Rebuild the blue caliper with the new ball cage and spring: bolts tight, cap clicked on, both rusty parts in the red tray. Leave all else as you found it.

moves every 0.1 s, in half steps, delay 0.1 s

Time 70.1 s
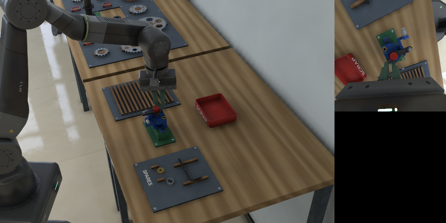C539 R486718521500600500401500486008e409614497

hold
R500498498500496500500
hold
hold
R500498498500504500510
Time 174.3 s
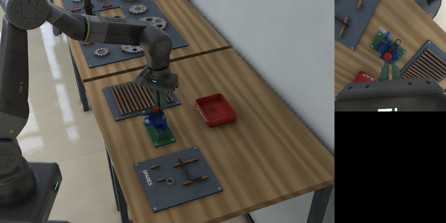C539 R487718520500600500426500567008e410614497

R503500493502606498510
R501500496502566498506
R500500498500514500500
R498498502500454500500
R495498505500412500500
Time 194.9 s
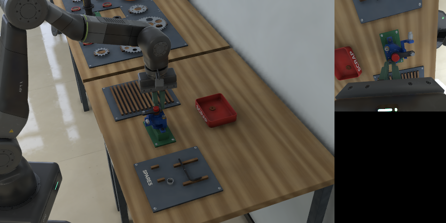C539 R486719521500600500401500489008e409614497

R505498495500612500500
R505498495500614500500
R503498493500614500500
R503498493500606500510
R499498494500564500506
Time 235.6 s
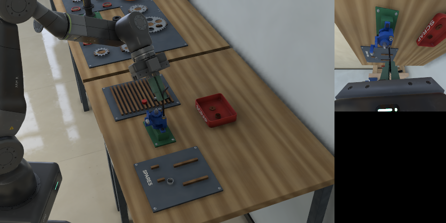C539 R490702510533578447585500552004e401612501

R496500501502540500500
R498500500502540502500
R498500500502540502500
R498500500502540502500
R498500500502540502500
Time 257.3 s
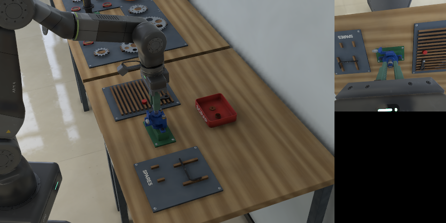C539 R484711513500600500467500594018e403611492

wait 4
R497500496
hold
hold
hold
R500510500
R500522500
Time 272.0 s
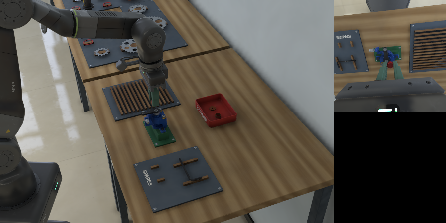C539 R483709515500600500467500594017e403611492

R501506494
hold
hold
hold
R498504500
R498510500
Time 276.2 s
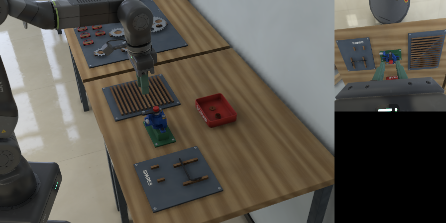C539 R476692510500600500467500594032e390607485

R498498498500500500540
R498500498500500500539
hold
hold
hold
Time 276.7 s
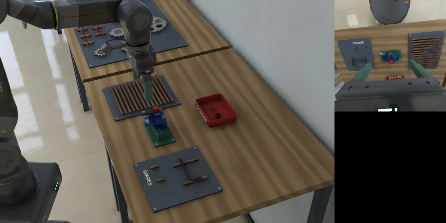C539 R475691510500600500466500594110e390607485

hold
hold
hold
hold
hold
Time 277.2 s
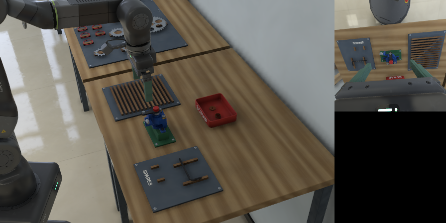C539 R475691510500600500466500594110e390607485

hold
hold
hold
hold
hold
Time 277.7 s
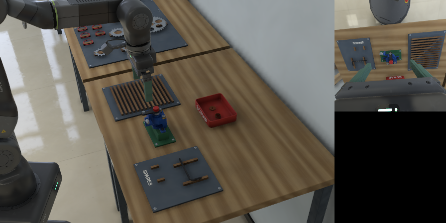C539 R475691510500600500466500594110e390607485

done
